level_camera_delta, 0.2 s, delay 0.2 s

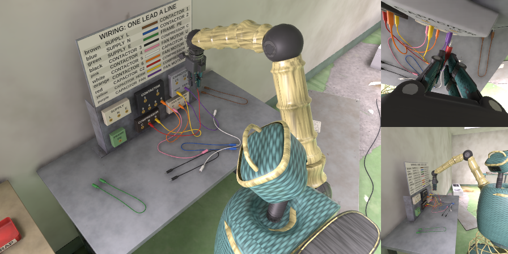R 17 971 1229, -4 100 3, 74 1 67, 10. Base. Camera 1193, 0 72 70, 100 0 0

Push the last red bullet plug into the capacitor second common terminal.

R489500511500500500490 B500500500
